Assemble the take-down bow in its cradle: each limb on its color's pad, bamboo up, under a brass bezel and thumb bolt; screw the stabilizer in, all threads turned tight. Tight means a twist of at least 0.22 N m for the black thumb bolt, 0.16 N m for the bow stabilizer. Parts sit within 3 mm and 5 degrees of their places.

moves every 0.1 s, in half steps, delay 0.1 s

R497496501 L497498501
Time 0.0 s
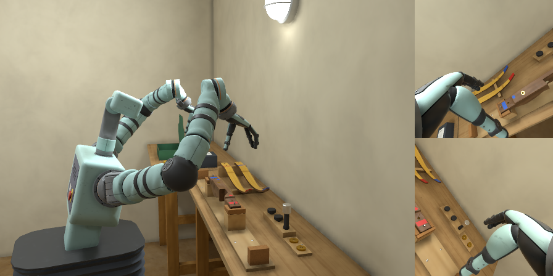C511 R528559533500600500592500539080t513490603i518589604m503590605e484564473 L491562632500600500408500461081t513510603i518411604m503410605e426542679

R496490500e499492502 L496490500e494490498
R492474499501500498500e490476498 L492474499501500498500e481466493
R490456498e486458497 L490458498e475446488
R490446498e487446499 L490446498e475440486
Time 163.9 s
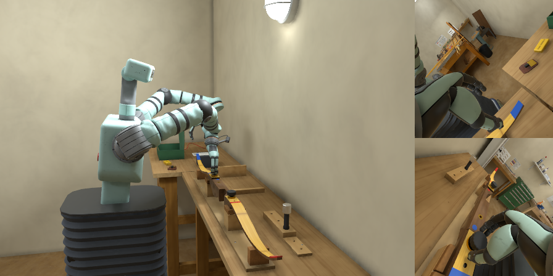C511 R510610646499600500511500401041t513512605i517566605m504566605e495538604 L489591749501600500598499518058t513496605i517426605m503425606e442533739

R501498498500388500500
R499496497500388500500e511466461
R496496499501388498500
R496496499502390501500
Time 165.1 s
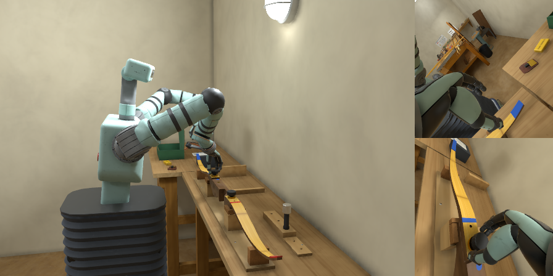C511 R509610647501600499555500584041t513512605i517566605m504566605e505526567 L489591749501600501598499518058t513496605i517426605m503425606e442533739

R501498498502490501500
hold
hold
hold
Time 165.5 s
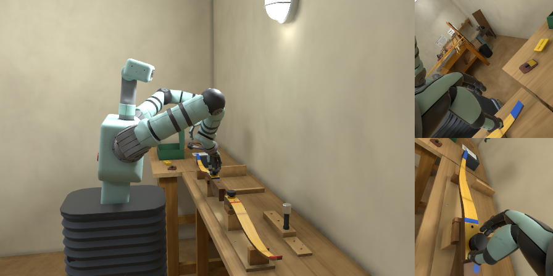C511 R509610647500600500547500588041t513512605i517566605m504566605e506526564 L489591749501600501598499518058t513496605i517426605m503425606e442533739

hold
hold
R499498497
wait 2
Rt500504500i500497500m500497500
R500496496500502500500t500506500i500495500m500495500
Rt500506500i500495500m500495500
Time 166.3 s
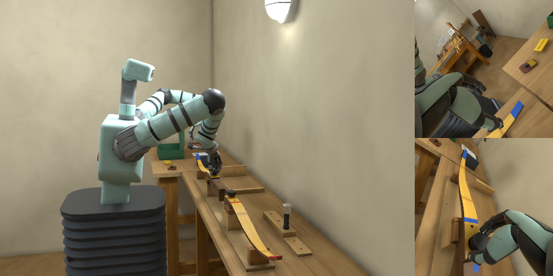C511 R509611647500600500547500588037t513514605i517564605m504564605e506526564 L489591749501600501598499518058t513496605i517426605m503425606e442533739

Rt500505500i500495500m500495500
Rt500500499i500495500m500495500
R498498499500502500500t500505499i500497499m500499499
R498498499500508500500t501513497i500493498m500498498
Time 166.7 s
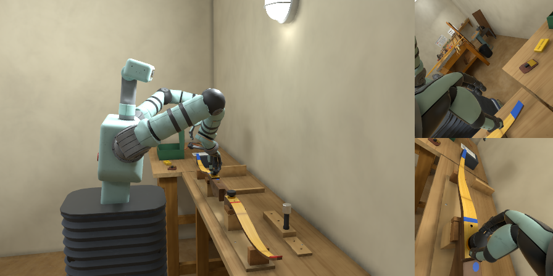C511 R509610647500600500548500588029t513517605i517560606m504559606e506526564 L489591749501600501598499518058t513496605i517426605m503425606e442533739

R497498497500518500500t502521495i500489497m500496498
R497498497500536500500t502521494
R498496499500558500500i499488497m500494499
R500496500500586500500t503520495i499487497
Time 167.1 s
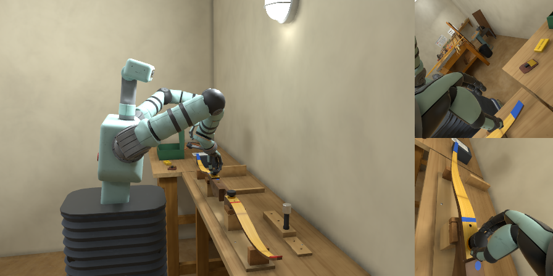C511 R509611646499600500565501576026t512520604i518559605m504559605e505526568 L489591749501600501598499518058t513496605i517426605m503425606e442533739

R500498500501606498500t504520495
R501498498499616497500t504520494
R501496498498618499500
R501498498498618499500
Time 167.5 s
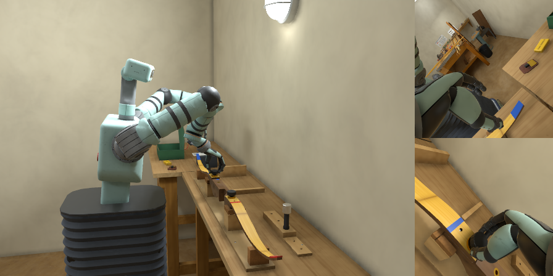C511 R510611647499600500600501506026t512519604i518559605m503558605e500525587 L489591749501600501598499518058t513496605i517426605m503425606e442533739

R501498496499616497500
R500498496499616497500
R500498496500618500500
R498496495500618500500
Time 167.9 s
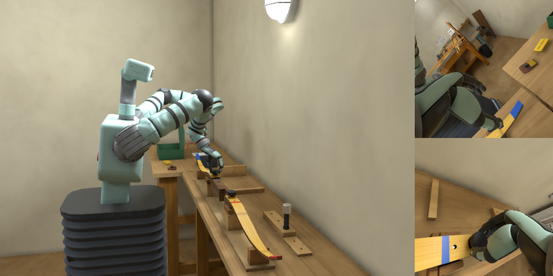C511 R510611646500600500568500427026t513519604i518559605m503558605e495531600 L489591749501600501598499518058t513496605i517426605m503425606e442533738

R498496495500616500500
R498498495500614500500e507554520
R498498495501614498500
R495498496501616498500
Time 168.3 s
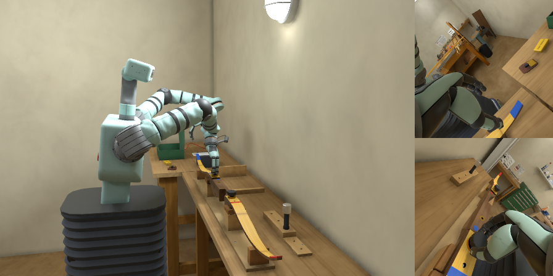C511 R510611646499600500497500400026t513519604i518559605m503558605e496539604 L489591749501600501598499518058t513496605i517426605m503425606e442533739

R496498494500616500500
R496498494500614500500
R496498494500614500500e552556428
R496498494500616500500
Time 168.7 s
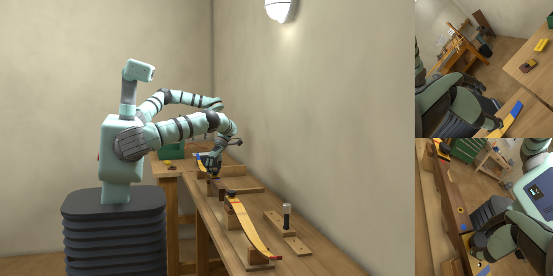C511 R510611646500600500421500439026t513519604i518559605m503558605e503548597 L489591749501600501598499518058t513496605i517426605m503425606e442533739

R496498494502616501500
R495498496503616499500
R494498498503616499500
R494498498503616499500
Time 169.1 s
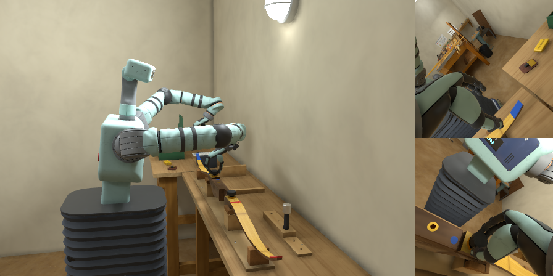C511 R510611646501600499402501522026t512519604i518559605m503558605e513560575 L489591749501600500598499518058t513496605i517426605m503425606e442533739

R496498499503614499500
R496498499503602499500
R494498500504588500500
R494498500504568500500
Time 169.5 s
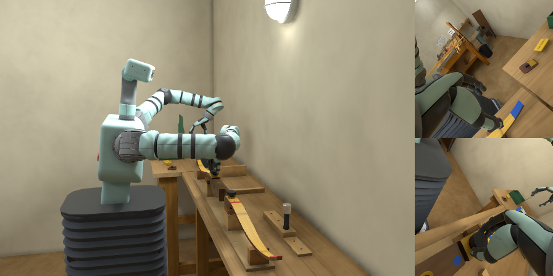C511 R510611646500600499459501591026t512519604i518559605m503558605e514563553 L489591749501600500598499518058t513496605i517426605m503425606e442533739

R496498500503548499500
R496498500501526498500
hold
Rt505521494i499487496
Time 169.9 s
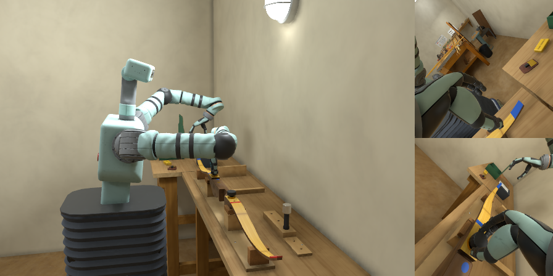C511 R509611646499600500489500599026t512519604i518559605m503558605e514562551 L489591749501600501598499518058t513496605i517426605m503425606e442533739

hold
R499498497500500500500
hold
R496498499
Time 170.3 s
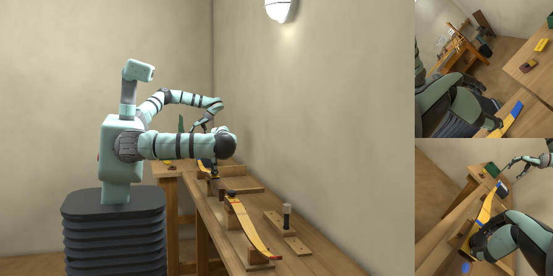C511 R510611646499600499489500599026t513519604i517559605m503558605e514562550 L489591749501600501598499518058t513496605i517426605m503425606e442533739

hold
Rt503518496i500489497m500496499
R496498499501498498500t501507499i500495499m500498500
R494498500501496498500t500499500i500501500m500501500
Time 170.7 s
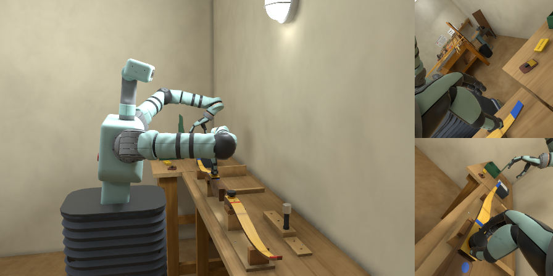C511 R510611646499600500489500599027t513519604i517559605m503558605e514562551 L489591749501600501598499518058t513496605i517426605m503425606e442533739

R494498500501492498500
R496498499500484500500t500499500i500502500m500502500
R497496497500466500500t501499500i500503500m500503500
R499496497500446500500t501496500i500505500m500505500
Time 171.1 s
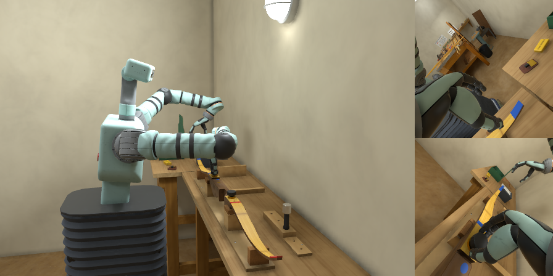C511 R509611646500600499479500598031t513516605i517561605m503560605e514562551 L489591749501600501598499518058t513496605i517426605m503425606e442533739

R499498497500422500500t500496500m500505500
R499498497500400500500
R499498497502390501500
R499496497502386501500m500501500
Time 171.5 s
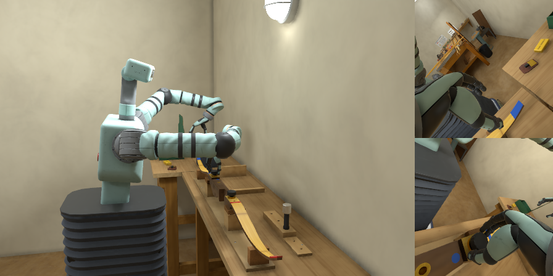C511 R509611646500600500418500557040t513512605i517565605m503565605e514563564 L489591749501600501598499518058t513496605i517426605m503425606e442533739

R499496497500386500500
R499496497498388499500
R499496497499388497500t500501500
R499496497499388497500
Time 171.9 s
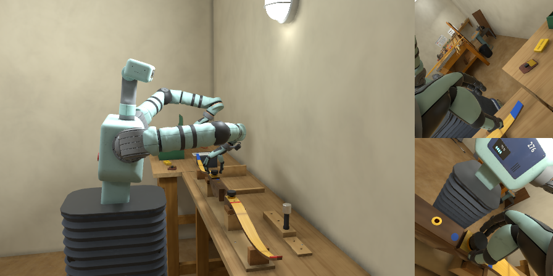C511 R509611646499600501401499486040t513512605i517565605m503566605e511556582 L489591749501600501598499518058t513496605i517426605m503425606e442533739

R500496496499388497500
R501496496499386497500
R501496496499386497500
R500496496499386497500
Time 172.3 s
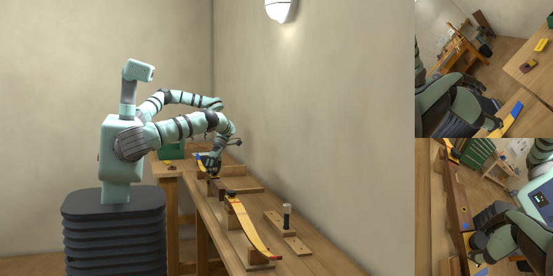C511 R510611646499600501454500411040t513513605i517565605m503566605e499545602 L489591749501600501598499518058t513496605i517426605m503425606e442533739

R500496496499386497500
R501496496501386498500
R501496498501388498500
R498496499501388498500
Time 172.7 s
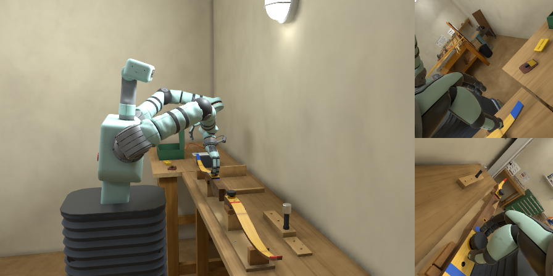C511 R510611646499600500538500408040t513513605i517565605m503566605e495534603 L489591749501600500598499518058t513496605i517426605m503425606e442533739

R498496499501388498500e511466461
R498496499500390500500
R498496499502390501500
R497498497502390501500
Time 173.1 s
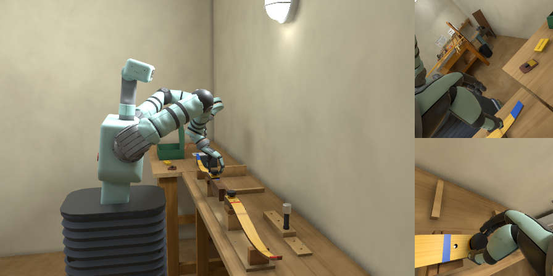C511 R510611647500600499591500459040t513513605i517565605m503566605e496528596 L489591749501600500598499518058t513496605i517426605m503425606e442533738

R497498497502390501500
R497498497502390501500
R497498497501390503500
R499498497499390502500
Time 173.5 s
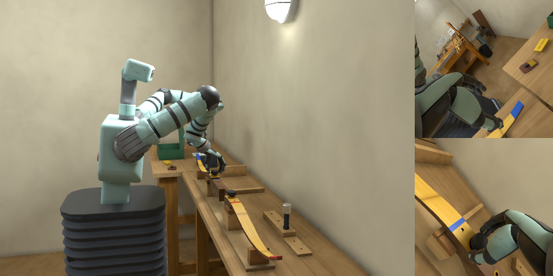C511 R509611647500600499586501551040t513513605i517565605m503566605e504525575 L489591749501600500598499518058t513496605i517426605m503425606e442533739

R500496496502408501500
R501496496504434501500
R501498498502464501500
R501498498502488501500
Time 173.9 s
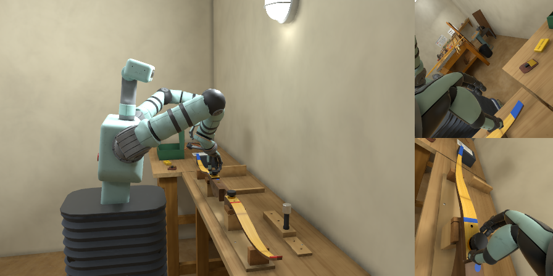C511 R509611647501600500549500587040t513513605i517565605m503566605e506526565 L489591749501600501598499518058t513496605i517426605m503425606e442533739

hold
hold
R499498497499502502500t500502500i500499500m500498500
Rt500505500i500495500m500495500
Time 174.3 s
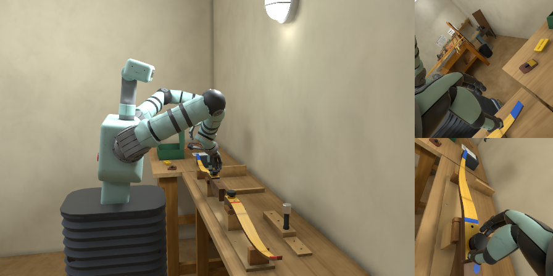C511 R509611647500600500547500588039t513513605i517565605m503566605e506527564 L489591749501600501598499518058t513496605i517426605m503425606e442533739

hold
R499496497t500505500i501495500m500495500
Rt499500500i501495500m500495500
R499498497500502500500t500503500i500499500m501500500
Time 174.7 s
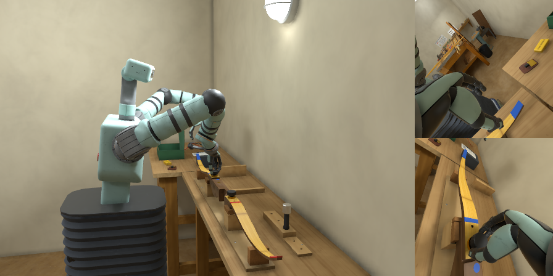C511 R509611647500600500548500588030t513517605i518559605m503559605e506527564 L489591749501600501598499518058t513496605i517426605m503425606e442533739

R499498497500508500500t500511498i499495499m500499499
R499498497500518500500t501518495i499491497m500496498
R499498497500538500500t501516496
R501496498500558500500t502516496i500491498
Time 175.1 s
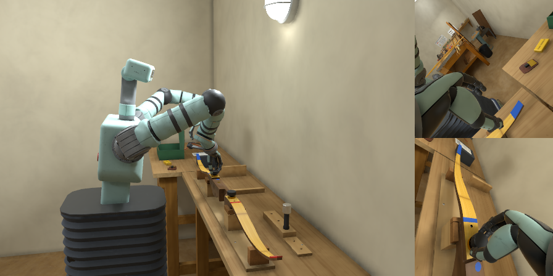C511 R509611647499600500557501582027t513519604i518558605m503559605e506527565 L489591749501600501598499518058t513496605i517426605m503425606e442533739

R500496500500580500500t502517496i500489498m500495499
R500496500499598497500t502519495i500488497m500493498
R501496498499606497500t502521494i499486496m501492498
R499496497499608497500t503524492i499485495
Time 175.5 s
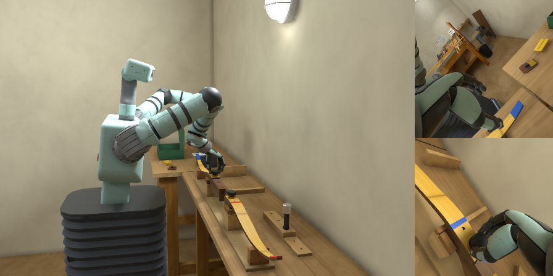C511 R510611647499600500598501522026t513519604i518558605m503559605e502525581 L489591749501600501598499518058t513496605i517426605m503425606e442533739

R499496497498608499500t503527491i499484495m500491498
R500496496498608499500m500491497
R498496495498608499500
R498496495499606497500t504526491
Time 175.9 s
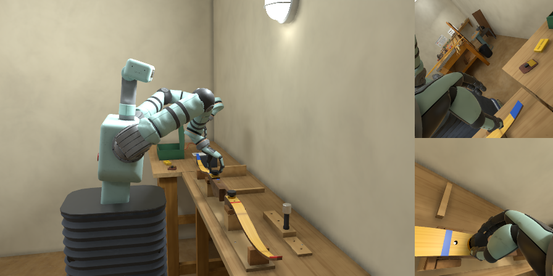C511 R510611647499600500588501452026t512519604i519557605m503559605e497527593 L489591749501600501598499518058t513496605i517426605m503425606e442533739

R498496495501606498500t504524492i498486495m500492497
R497496497500606500500t503522493i498487496
R497496497500606500500t503521493m500493497
R497496497500606500500t503520494
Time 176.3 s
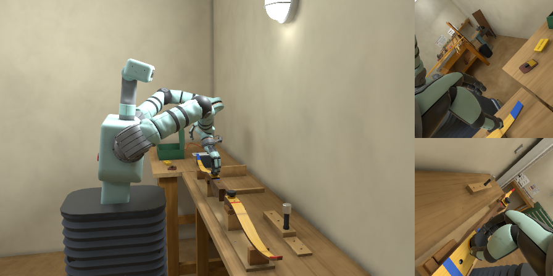C511 R510611646499600500525500403026t513520604i517558605m503559605e495534603 L489591749501600501598499518058t513496605i517426605m503425606e442533739

R495496496500604500500e517550500
R495496496499604497500
R495496496499606497500t502521494i500485496m501492498
R495496496500604500500
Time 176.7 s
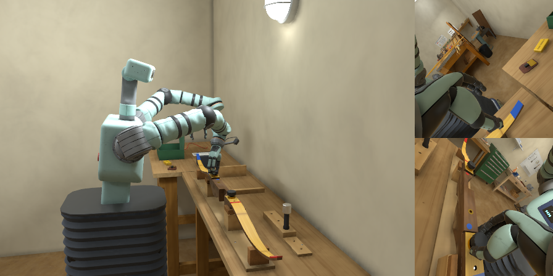C511 R510611646500600500447500415026t514520604i517558605m503559605e498544603 L489591749501600501598499518058t513496605i517426605m503425606e442533739

R495496496500596500500
R495496496500586500500
R494496498500576500500t504520494i498487496
R496496499500564500500t506519494i498489496m500492497
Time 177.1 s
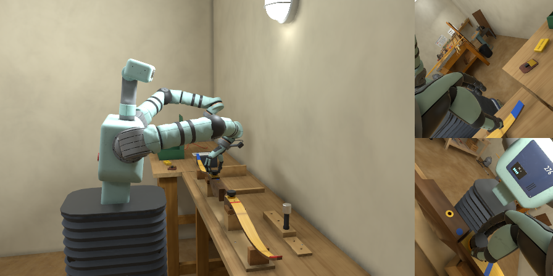C511 R510611646500600500405500469026t510519604i519557605m504559605e507552591 L489591749501600501598499518058t513496605i517426605m503425606e442533739

R496496500500546500500t507519495i498490497m499493497
R496496500500528500500t508518495
R497496501502518501500t509521494i499489497m499492497
R497496501500518500500t510522494
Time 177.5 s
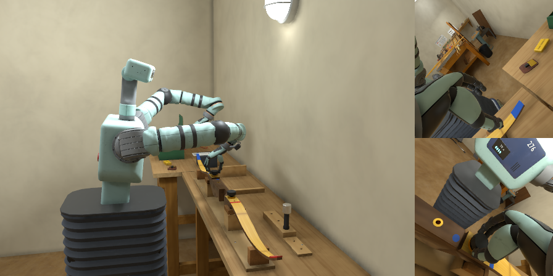C511 R509611646499600499400499499026t509519604i519557605m503559605e511556582 L489591749501600501598499518058t513496605i517426605m503425606e442533739

R496496499500518500500t510522493i498487496e506516485
R496496499500520500500
R496496499501530498500
R496496500501536498500t512522493
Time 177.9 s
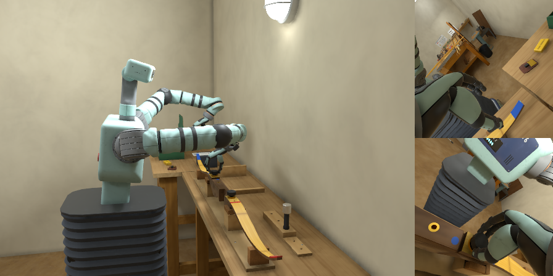C511 R509611646499600499401499513025t509520604i519557605m503559605e512558578 L489591749501600501598499518058t513496605i517426605m503425606e442533739

R496496499500526500500
hold
R497496501t514521494i497489496m501493498
hold
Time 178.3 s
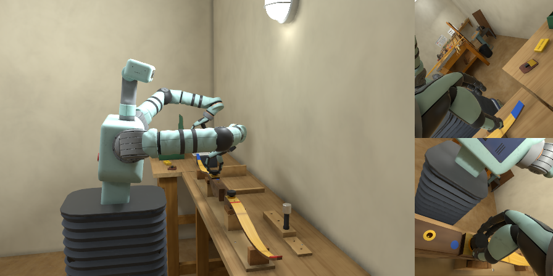C511 R509611646499600500404499527025t508520604i519556605m503559605e513560573 L489591749501600501598499518058t513496605i517426605m503425606e442533739

R497496497500500500500
hold
hold
hold
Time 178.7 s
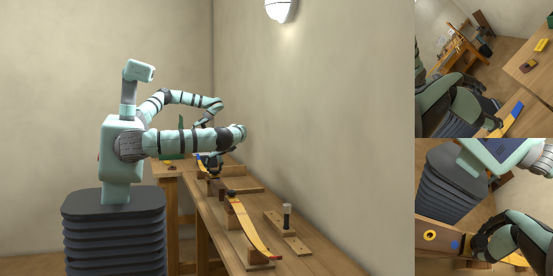C511 R509611646499600499404499527026t510519604i519557605m503559605e513560573 L489591749501600501598499518058t513496605i517426605m503425606e442533739

R497496497500500500500
hold
hold
hold
Rt512520494i498489497
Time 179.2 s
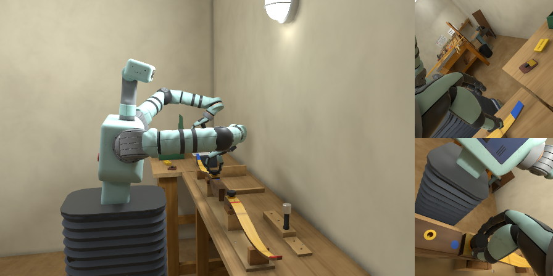C511 R509611645499600499403499526026t510519604i518557605m503559605e513560573 L489591749501600501598499518058t513496605i517426605m503425606e442533739

R498496499501504498500t506510498i499495499m500497499
R497496501t500499500i500501500m500500501
Rm500501500
Rt500499500i500501500m500502500
Rt501499500i500502500m500503500
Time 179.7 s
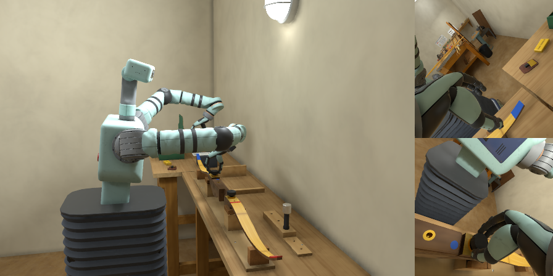C511 R509611646499600500404500527030t509517604i519558605m503560605e513560573 L489591749501600501598499518058t513496605i517426605m503425606e442533739

Rt501498500i500503500m500504500
Rt502492500i499509500m500507500
Rt502494500i499507500m500505500
Rt502497500
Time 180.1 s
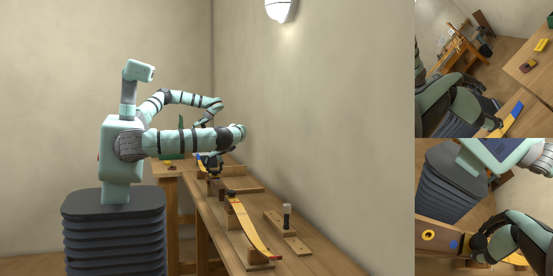C511 R509611646499600500404500527040t511512604i518565605m503566605e513560573 L489591749501600501598499518058t513496605i517426605m503425606e442533739

hold
hold
R499492497500496500500
R499484497500488500500
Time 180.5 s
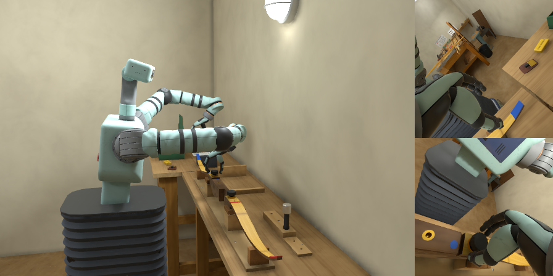C511 R509610646499600500404499526044t512511604i518567605m503567605e513560573 L489591749501600501598499518058t513496605i517426605m503425606e442533739

R501476492500472500500
R506472485500456500500
R512470475500436500500
R518472464500420500500
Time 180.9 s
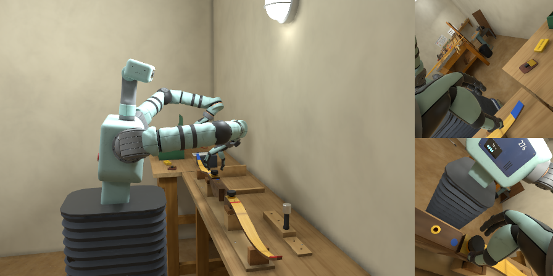C511 R511605643499600500400499494044t512511604i518567605m503567605e511553580 L489591749501600501598499518058t513496605i517426605m503425606e442533739

R527476455500410500500
R531480448500406500500
R534484440501404498500
R540488432501402498500
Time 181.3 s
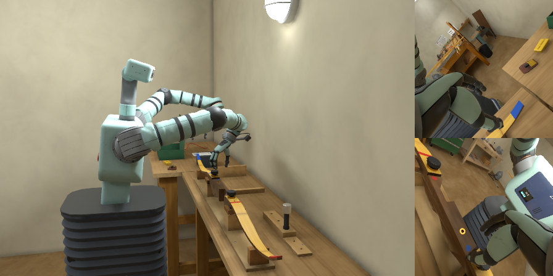C511 R517602634499600501422500438044t512511604i518567605m503567605e507543586 L489591749501600501598499518058t513496605i517426605m503425606e442533739

R545492423498400499500
R549494418498400499500
R551496415498402499500
R552498413498404499500
